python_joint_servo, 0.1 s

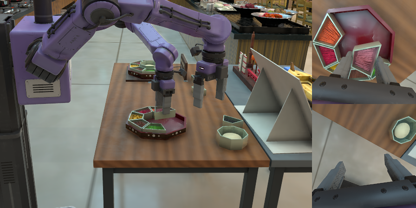R joints 147 35 19 85 114 86 -133, 550 -350 1028, 0 0 -100, 86 50 0, 94. L joints 107 -1 65 79 90 83 60, 470 -80 891, -1 0 -100, 21 -98 -1, 54. Torso joints 713. Base. Camera 175 -1286 1413, 20 90 -38, 98 -20 3
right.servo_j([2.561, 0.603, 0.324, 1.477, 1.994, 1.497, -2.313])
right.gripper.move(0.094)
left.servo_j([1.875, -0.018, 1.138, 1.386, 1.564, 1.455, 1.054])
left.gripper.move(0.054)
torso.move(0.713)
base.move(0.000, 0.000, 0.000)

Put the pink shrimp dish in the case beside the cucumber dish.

right.servo_j([2.562, 0.602, 0.324, 1.478, 1.995, 1.498, -2.312])
left.servo_j([1.824, -0.148, 1.140, 1.174, 1.572, 1.489, 1.221])
left.gripper.move(0.040)
